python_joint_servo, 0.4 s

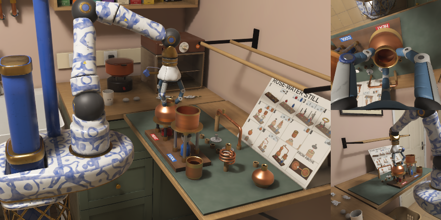R joints -93 25 -99 119 26 68 -64, 387 59 182, -1 -1 -100, 69 73 -1, 52, tips 0 -35 146, 30 17 146, -29 16 146. Torso joints 540. Base. Camera -116 -1215 708, 33 86 -38, 94 -35 3
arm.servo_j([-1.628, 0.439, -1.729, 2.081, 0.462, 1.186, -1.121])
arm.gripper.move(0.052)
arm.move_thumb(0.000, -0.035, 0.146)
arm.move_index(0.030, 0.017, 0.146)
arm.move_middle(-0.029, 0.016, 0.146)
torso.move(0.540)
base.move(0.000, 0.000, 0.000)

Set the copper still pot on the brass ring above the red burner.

arm.servo_j([-1.618, 0.438, -1.716, 2.087, 0.465, 1.175, -1.122])
arm.gripper.move(0.049)
